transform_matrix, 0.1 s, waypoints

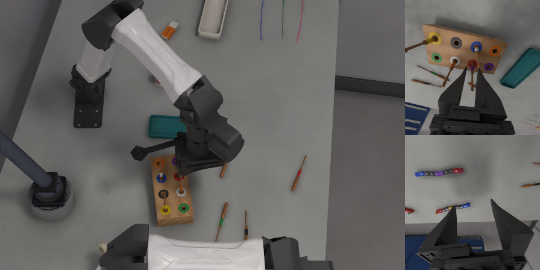R 399 -296 127, -3 1 -100, 0 100 1, 75. L 285 44 72, 0 0 -100, -12 99 0, 24. Camera 301 -699 1375, 2 54 -84, 100 -2 2
right matrix: -0.999 -0.004 -0.033 0.399 -0.005 1.000 0.008 -0.296 0.033 0.008 -0.999 0.127; gripper: 0.075
left matrix: -0.992 -0.123 -0.002 0.285 -0.123 0.992 -0.005 0.044 0.002 -0.005 -1.000 0.072; gripper: 0.024

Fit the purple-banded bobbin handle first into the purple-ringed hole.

left matrix: -0.991 -0.133 0.011 0.285 -0.133 0.991 -0.007 0.044 -0.010 -0.009 -1.000 0.068
